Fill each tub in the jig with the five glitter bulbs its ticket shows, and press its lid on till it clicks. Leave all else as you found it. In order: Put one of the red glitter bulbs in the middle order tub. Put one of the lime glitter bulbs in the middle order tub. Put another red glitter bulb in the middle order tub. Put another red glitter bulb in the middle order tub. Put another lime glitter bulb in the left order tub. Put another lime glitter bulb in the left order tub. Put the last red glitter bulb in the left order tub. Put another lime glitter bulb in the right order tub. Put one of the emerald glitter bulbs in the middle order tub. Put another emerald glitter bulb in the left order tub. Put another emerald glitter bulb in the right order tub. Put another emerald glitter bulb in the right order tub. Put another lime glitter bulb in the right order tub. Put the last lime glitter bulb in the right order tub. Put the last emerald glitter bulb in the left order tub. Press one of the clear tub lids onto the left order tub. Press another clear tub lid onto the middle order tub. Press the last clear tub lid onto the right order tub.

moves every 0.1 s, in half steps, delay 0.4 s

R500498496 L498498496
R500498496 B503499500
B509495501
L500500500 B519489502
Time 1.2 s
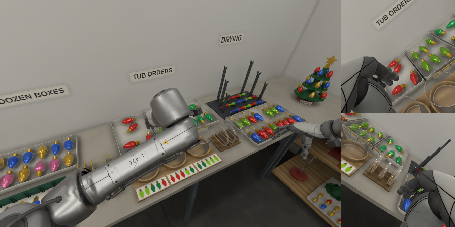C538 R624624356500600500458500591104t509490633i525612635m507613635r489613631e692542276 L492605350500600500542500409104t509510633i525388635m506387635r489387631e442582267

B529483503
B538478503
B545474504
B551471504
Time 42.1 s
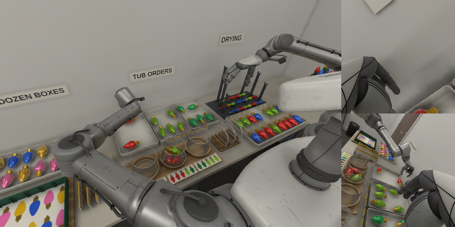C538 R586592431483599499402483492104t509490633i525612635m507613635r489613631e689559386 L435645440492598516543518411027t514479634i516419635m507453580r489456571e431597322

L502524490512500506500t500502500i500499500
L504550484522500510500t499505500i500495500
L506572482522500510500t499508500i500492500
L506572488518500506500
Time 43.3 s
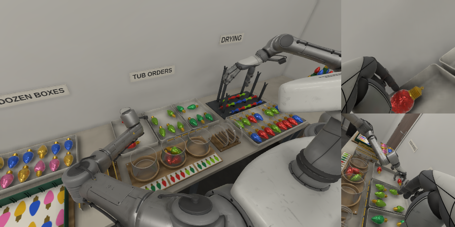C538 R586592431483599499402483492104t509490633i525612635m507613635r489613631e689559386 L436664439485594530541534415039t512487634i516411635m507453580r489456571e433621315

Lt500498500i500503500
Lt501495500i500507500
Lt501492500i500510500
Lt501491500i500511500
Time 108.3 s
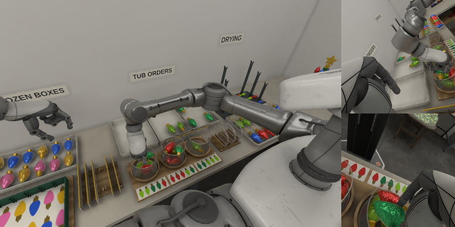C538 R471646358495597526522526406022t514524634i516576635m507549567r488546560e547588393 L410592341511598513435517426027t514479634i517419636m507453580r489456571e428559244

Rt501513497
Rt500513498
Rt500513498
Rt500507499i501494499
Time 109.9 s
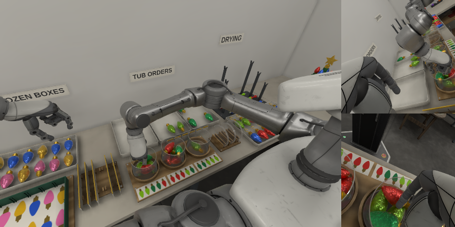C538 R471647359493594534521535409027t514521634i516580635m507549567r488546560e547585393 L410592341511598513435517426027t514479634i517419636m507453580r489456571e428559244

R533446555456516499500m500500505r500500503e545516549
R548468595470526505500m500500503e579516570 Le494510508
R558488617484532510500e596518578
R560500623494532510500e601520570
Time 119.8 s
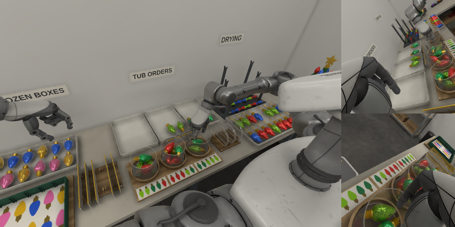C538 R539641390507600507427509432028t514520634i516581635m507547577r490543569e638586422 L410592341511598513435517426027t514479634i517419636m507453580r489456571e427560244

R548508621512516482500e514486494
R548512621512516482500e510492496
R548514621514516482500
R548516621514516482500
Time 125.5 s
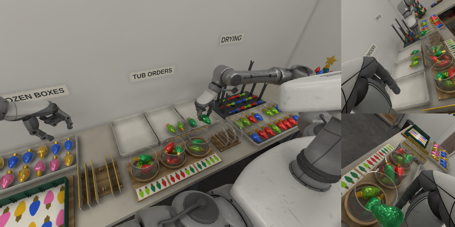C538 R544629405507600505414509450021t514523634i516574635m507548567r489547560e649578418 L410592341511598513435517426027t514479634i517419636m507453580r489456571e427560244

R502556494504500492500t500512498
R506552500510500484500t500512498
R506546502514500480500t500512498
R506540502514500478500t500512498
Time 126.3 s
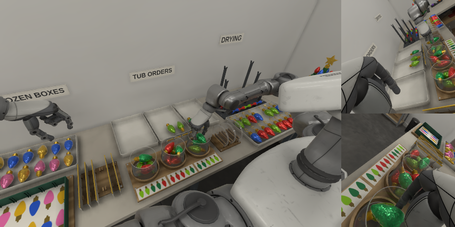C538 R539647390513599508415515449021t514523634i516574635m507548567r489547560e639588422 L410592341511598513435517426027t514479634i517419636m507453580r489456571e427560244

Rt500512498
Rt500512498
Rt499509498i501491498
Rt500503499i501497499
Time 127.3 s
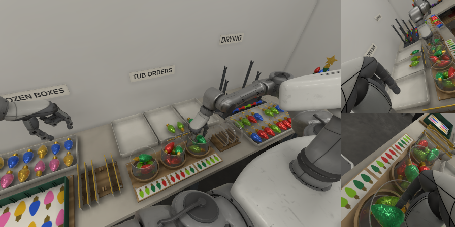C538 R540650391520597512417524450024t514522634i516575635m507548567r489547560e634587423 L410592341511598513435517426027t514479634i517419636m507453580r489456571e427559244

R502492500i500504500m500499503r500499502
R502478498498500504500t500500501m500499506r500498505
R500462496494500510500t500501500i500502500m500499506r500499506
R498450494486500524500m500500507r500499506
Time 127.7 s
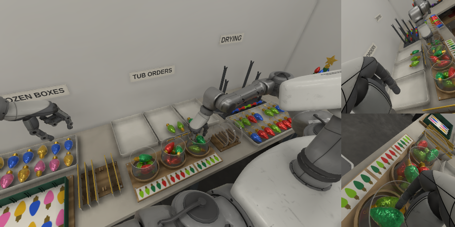C538 R540649390520597512417524450026t514520634i516577635m507548567r489547560e634587423 L410592341511598513435517426027t514479634i517419636m507453580r489456571e427559244

R492446496479500534500m500500506r500499506
R482434512483500528500m500500506
R465428531492500514500r500499503
R437452561
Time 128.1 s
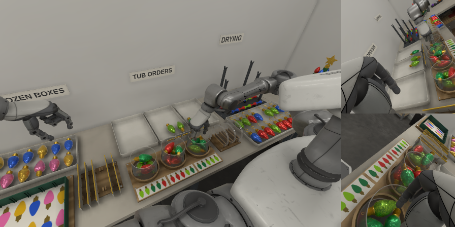C538 R539644390516598510416518449028t513519634i516581635m507547573r489545566e635585422 L410592341511598513435517426027t514479634i517419636m507453580r489456571e427559244

R414492584498498500500
R404516596e402520514 Le498502506
R404526598500498500500e396520510
R412540590
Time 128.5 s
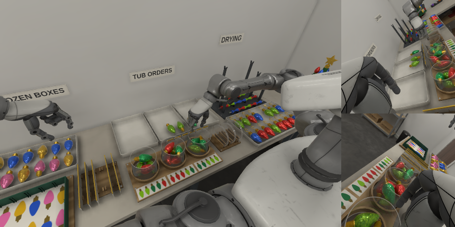C538 R533631394500600501414500448028t514520634i516581635m507547580r490544571e641583421 L410592341511598513435517426027t514479634i517419636m507453580r489456571e427559244

R420556580
R441562561504500502500
R461558541
R482536522
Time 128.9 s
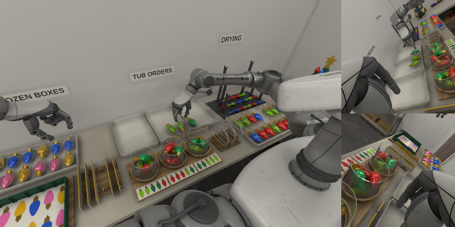C538 R514634413501600499415500447028t514520634i516581635m507547580r490544571e623585424 L410592342511599513435517426027t514479634i517419636m507453580r489456571e427559244

hold
hold
R504500498
hold
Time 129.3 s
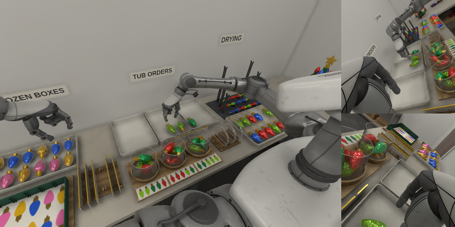C538 R502646425500600499415500447028t514520634i516581635m507547580r490544571e608593423 L410592341511598513435517426027t514479634i517419636m507453580r489456571e428560244

hold
hold
R502500500
hold
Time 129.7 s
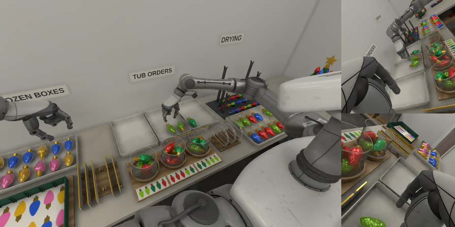C538 R502647425500600500415500447028t514520634i516581635m507547580r490544571e607595423 L410592341511598513435517426027t514479634i517419636m507453580r489456571e428560244

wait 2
R504526500500498500500t500498500i500503500
R504554500
R504570500t500498500e490534496
R502566500
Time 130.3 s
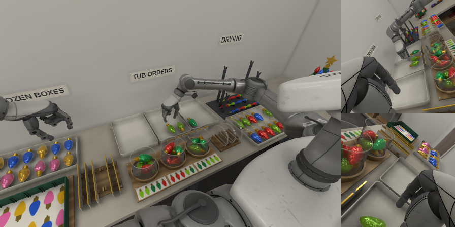C538 R502647425500600500415500447028t514520634i516581635m507547580r490544571e607595423 L410592341511598513435517426027t514479634i517419636m507453580r489456571e428560244

R504556500
R504544498
R504524498
hold
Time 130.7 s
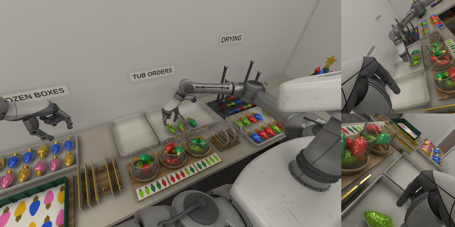C538 R502656425500600500416500446031t513518634i516584635m507547580r490544571e606600422 L410592341511598513435517426027t514479634i517419636m507453580r489456571e428560244

hold
hold
hold
hold
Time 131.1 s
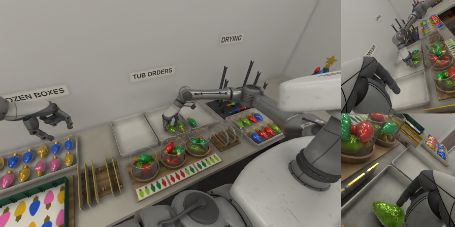C538 R502666425500600500416500446031t513518634i516584635m507547580r490544571e606605422 L410592341511598513435517426027t514479634i517419636m507453580r489456571e428559244

R502496498
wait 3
Rt501504500i500497500
Rt501507500i500493500
Rt502510500i500490500
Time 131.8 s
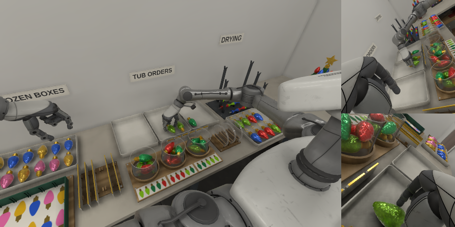C538 R502665425500600500416500446031t513518634i516584635m507547580r490544571e606605422 L410592341511598513435517426027t514479634i517419636m507453580r489456571e428559244

Rt500502500i500498500
Rt500505499i501494499m500500498r500500499
Rt500510498i501490498m500500496r500500497
Rt501512498i501488498
Rt501513498i501488498m500500497r500500497
Rt501513497i501488497m500500497r500500497
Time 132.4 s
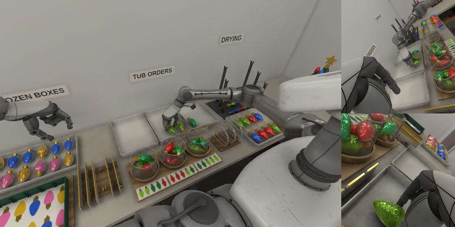C538 R502665425500600500416500446023t514524634i516578636m507547580r490544571e606604422 L410592341511598513435517426027t514479634i517419636m507453580r489456571e428559244

Rt501513497m500500497r500500497
Rt501513497i501487497m500500497r500500497
R502482500t501513498m500500497r500501497
R502452500t501513498m500500497r500501497
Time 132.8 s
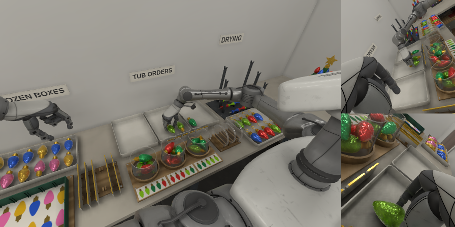C538 R502665425500600500416500446021t514525634i517577635m507547576r490544568e606605422 L410592341511598513435517426027t514479634i517419636m507453580r489456571e428559244

R502414498t501513498i502488498m500500497r500501497
R504386496t501513497m500500497e504440506
R516374486500502500500t501513497m500501498r499501498e518430506
R537376465t500513497m500501498e538430507 Le496504508
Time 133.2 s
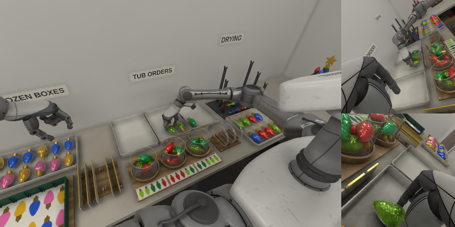C538 R502665425500600500416500446021t514525634i516577635m507547572r490544564e606604422 L410592341511598513435517426027t514479634i517419636m507453580r489456571e428559244

R563404441498504500500t500513497m500501499r500502499e564442505
R586444418t500513497
R600472406498504500500t500513497
R606492400t500513497
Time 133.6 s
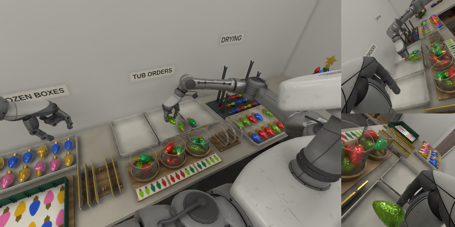C538 R503644424500600501416500446021t514525634i517577635m507547569r489545561e609593423 L410592341512598513435517426027t514479634i517419636m507453580r489456571e428559244

R602502402498502498500t500513497
R594514408498502498500t500513497e582490484
R573532427t500513497
R543552457496500500500t500513497
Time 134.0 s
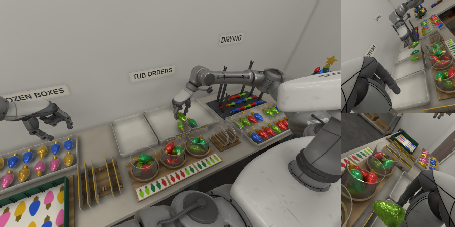C538 R518630409499600501414500449021t514525634i517577635m507548568r489547560e626583423 L410592341511598513435517426027t514479634i517419636m507453580r489456571e428560244

R516564482492500508500t500513497
R502562494488500518500t500513497
R498552496485500526500t500513497
R496542494483500528500t500513497
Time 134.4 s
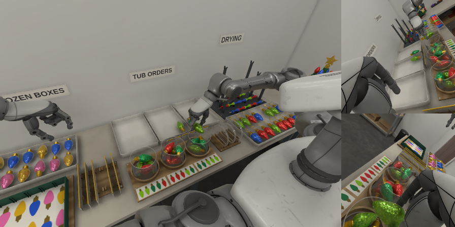C538 R536632392500600502413500450021t514525634i517577635m507548568r489547560e643582420 L410592341512598513435517426027t514479634i517419636m507453580r489456571e427560244

R496534494486500524500t500513497
R498524496490500518500t500513497
R498514498t500513497
R500504500498502504500t500513497
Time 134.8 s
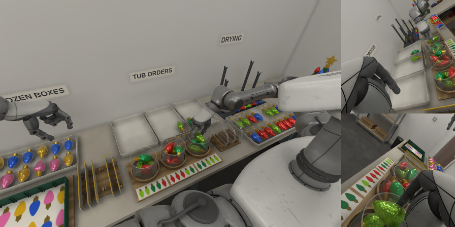C538 R537645389489599494414488451021t514525634i517577635m507548568r489547560e650593418 L410592341512598513435517426027t514479634i517419636m507453580r489456571e427560244

Rt500513497
R504498498500500502500t500513497
Rt500513497
Rt500513497
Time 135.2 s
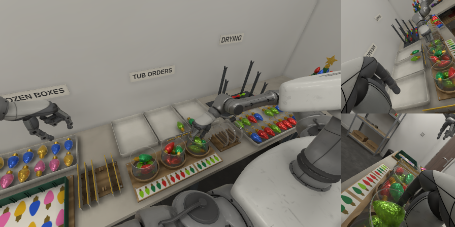C538 R536650388477596487416473452021t514525634i517577635m507548568r489547560e654600416 L410592341511598513435517426027t514479634i517419636m507453580r489456571e427560244

Rt500513497
Rt500506499i500494499
Rt500500501i500499500
R502496498t500499500i500501500
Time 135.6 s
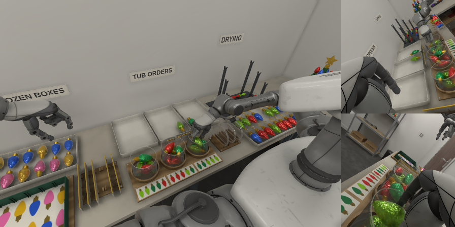C538 R536650388476596486417472452021t514525634i517577635m507548568r489547560e655601416 L410592341511598513435517426027t514479634i517419636m507453580r489456571e427560244

hold
R502496500t500500499i500501500
R502496500t500499500i500501500
R502494500t499498500i500503500
hold
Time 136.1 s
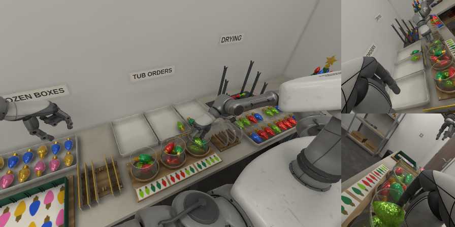C538 R535650388476596486417472452024t514523635i517578635m507548568r489547560e655601416 L410592341511598513435517426027t514479634i517419636m507453580r489456571e427560244

R502486498502500498500
R504472498502500496500i500502500
R506460500508500486500
R510460502517500470500t500499500i501500500m500499503r500499503
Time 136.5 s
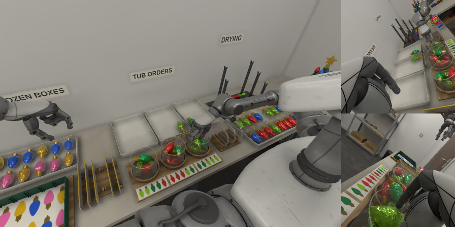C538 R535649388476596486417472452026t514522634i517580635m507548568r489547560e654600416 L410592341511598513435517426027t514479634i517419636m507453580r489456571e427560244

R508450508521500464500i500499500m500499507r500499505
R502430512519500470500m500499509r500499506e450416515
R485432536517504474500m500499508r500499506e442426515 Le498502504
R461462571517508474500m500500505r500499505e420452516
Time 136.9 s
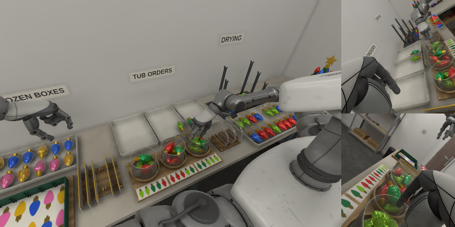C538 R536644388483598490415480451028t514521634i517582635m507548568r489547560e653596417 L410592341511598513435517426027t514479634i517419636m507453580r489456571e427560244

R440494599519510474500m500500503r500498504
R434516611521510472500
R436532607521510474500m500500501r500499502
R442548599518508480500m500500501
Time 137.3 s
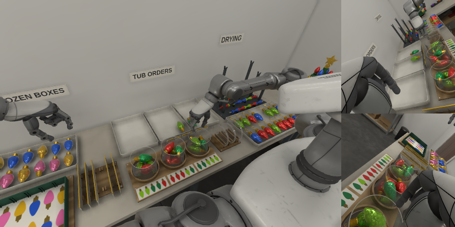C538 R536632394504600503412505452027t514520634i517581635m507547577r489545567e643581420 L410592341511598513435517426027t514479634i517419636m507453580r489456571e427560244

R452558583516506486500
R467558561510504492500e442522499
R481544538506502496500e462522499
R494522518504500500500e482512500
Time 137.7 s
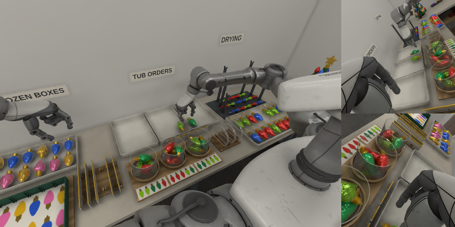C538 R523636417523596514412527460027t514520634i517581635m507547580r489543571e622578423 L410592341511599513435517426027t514479634i517419636m507453580r489456571e427560244

Re494504500
hold
hold
R500528500496502498500t500497500i500503500
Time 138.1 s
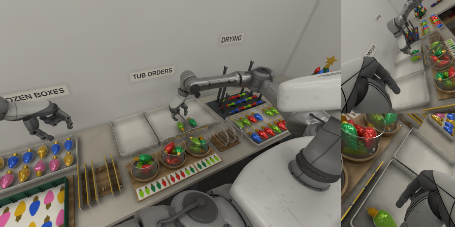C538 R516645428530594518413535464027t514520634i517581635m507547580r489543571e610582423 L410592341511598513435517426027t514479634i517419636m507453580r489456571e427560244

R498556500492504496500t499493500i500507500
R498572500490504498500
R498566500494504500500
R502556500
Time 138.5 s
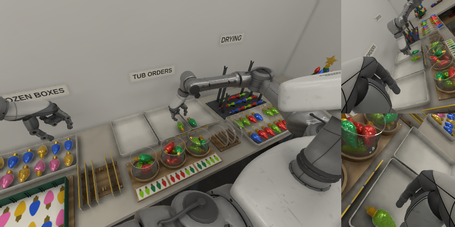C538 R516646428529594519413534464027t514520634i517581635m507547580r489543571e610582423 L410592341511598513435517426027t514479634i517419636m507453580r489456571e427560244

R502542498
R502524498500500500500
hold
hold
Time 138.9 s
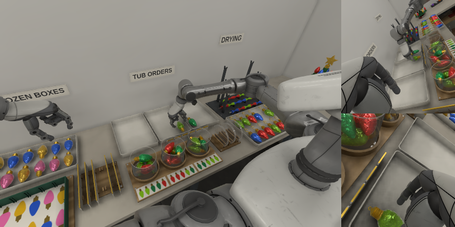C538 R516660428532594513413534465037t513514634i517588635m507547580r489543571e607590423 L410592341511598513435517426027t514479634i517419636m507453580r489456571e427560244

hold
Rt501505500i500497500
Rt502509500i500493500
Rt502512500i500490500
Rt502510500i500489500
Rt500501500i500499500
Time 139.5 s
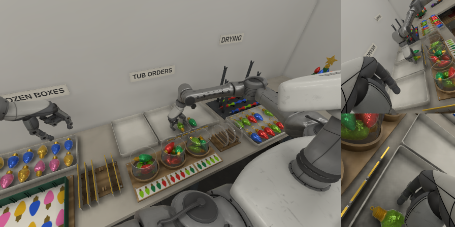C538 R516665428532594513413534465037t513514634i517588635m507547580r489543571e607594423 L410592341511598513435517426027t514479634i517419636m507453580r489456571e427560244

Rt499501499i500496499m500500499r500500499
Rt500506498i501491498m500500497r500500497
Rt501512497i501485497m500500496
Rt501512498i501488498r500500497
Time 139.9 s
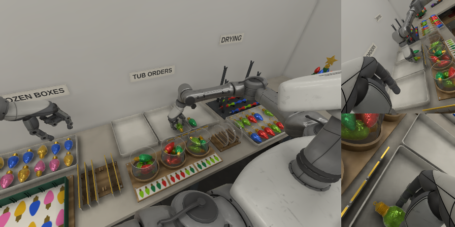C538 R516665428532594513413534465022t514524634i517579635m507547580r489543571e607594423 L410592341511598513435517426027t514479634i517419636m507453580r489456571e427560244

Rt501512498m500500497r500500497
Rt500512498m500500497r500500497
Rt500512498m500500497r500500497
Rt500511498i501488498m500500497r500500497
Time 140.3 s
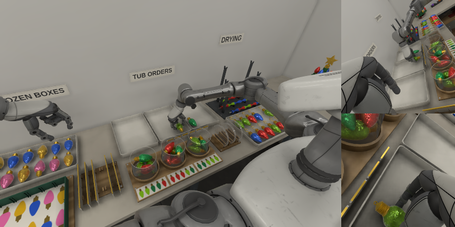C538 R516665428532594513413534465021t514525634i517576635m507547578r489544569e607594423 L410592341511598513435517426027t514479634i517419636m507453580r489456571e427560244

R504482500t500511498m500500497r500501497
R504454500t500511498m500500497r500501497
R504420498500498502500t501511497m500500497
R504392496498494506500t500512497m500501497r500501498e508444502 Le498500506
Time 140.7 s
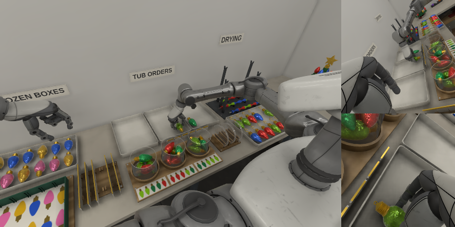C538 R516665428532594513413534465020t514525634i516576635m507547574r489544566e607594423 L410592341511598513435517426027t514479634i517419636m507453580r489456571e427560244

R512378484494488510500t500512497e526438501
R525378464492482516500t500511498r500501499
R543402435488478518500t500511498m500501499r499501499
R562436407486476520500t500511498i502488497
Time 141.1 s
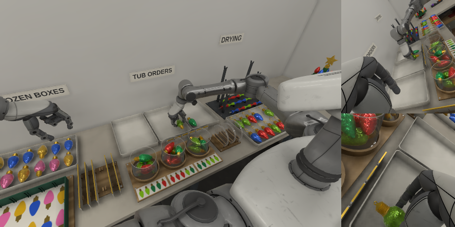C538 R516657428531594513413534465020t514525634i516576635m507547570r489545562e608590423 L410592341511598513435517426027t514479634i517419636m507453580r489456571e427560244

R572468389484476520500t500512498
R576486383484476520500t500512498e590508492
R570504389486478518500t500512498
R560522405488482514500t500512498i501489498
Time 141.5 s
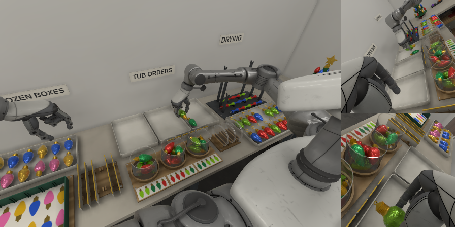C538 R520633421520597511415523453021t514525634i516576635m507548568r489546561e617579423 L410592341512598513435517426027t514479634i517419636m507453580r489456571e428559244

R543540433490488508500t500512498
R525552466496494500500t500513497
R510552490508496488500t500512497
R506540500519498474500t500512497
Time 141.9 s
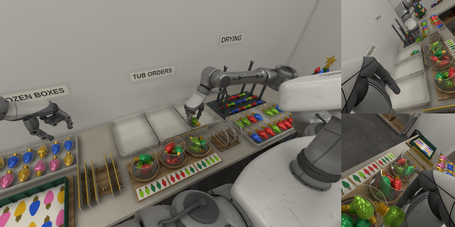C538 R533629398505600505422507438021t514524634i517575635m507549567r488546560e636580422 L410592341512598513435517426027t514479634i517419636m507453580r489456571e428559244

R506524502525500472500t500511498
R506514502520500478500t500511498i502488497
R508508502516500484500t500511498
R508506502510500488500t500512498
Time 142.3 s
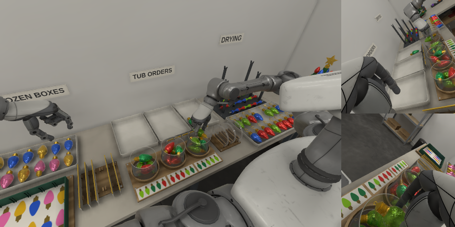C538 R539639390504600504426506433021t514525634i516576636m507549567r488546560e640585421 L410592341511598513435517426027t514479634i517419636m507453580r489456571e427560244

R504504500508500492500t500512497
R502504500508500492500t500512497
R502502500506500494500t500512497i501489497
Rt500512498
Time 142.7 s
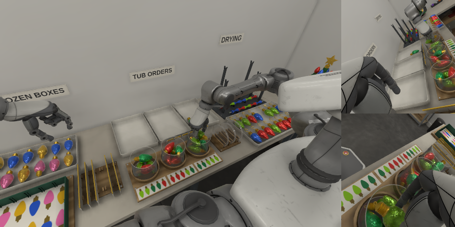C538 R540643391521596518428527436021t514524634i517575635m507549567r488546560e631582423 L410592341511598513435517426027t514479634i517419636m507453580r489456571e427559244

Rt500512498
Rt500512498
Rt500512498
Rt500506499i500495499
